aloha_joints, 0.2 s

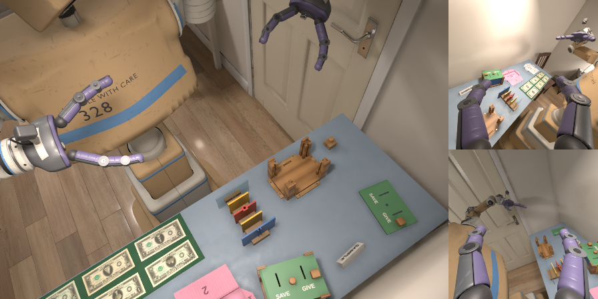R joints 73 48 -34 143 -45 4 -132, 279 -29 1349, 15 98 -14, 89 -20 -41, 126, tips 0 -74 146, 0 74 147. L joints 80 117 -69 123 -23 55 -163, 292 354 1278, 46 -84 -30, -74 -55 39, 116, tips 0 67 146, 0 -66 147. Torso joints 594. Base. Camera 671 -26 1770, -47 21 -86, 57 81 -11
[1.404, 2.039, -1.204, 2.148, -0.406, 0.964, -2.838, 0.92, 0.000, 0.067, 0.146, 0.000, -0.066, 0.147, 1.272, 0.845, -0.591, 2.496, -0.783, 0.073, -2.301, 1.00, 0.000, -0.074, 0.146, 0.000, 0.074, 0.147, 0.594, 0.000, 0.000, 0.000]

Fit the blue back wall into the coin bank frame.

[1.357, 1.969, -1.151, 2.189, -0.499, 0.856, -2.714, 0.79, 0.000, 0.059, 0.146, 0.000, -0.055, 0.147, 1.272, 0.845, -0.591, 2.496, -0.783, 0.074, -2.302, 1.00, 0.000, -0.074, 0.146, 0.000, 0.074, 0.147, 0.594, 0.000, 0.000, 0.000]
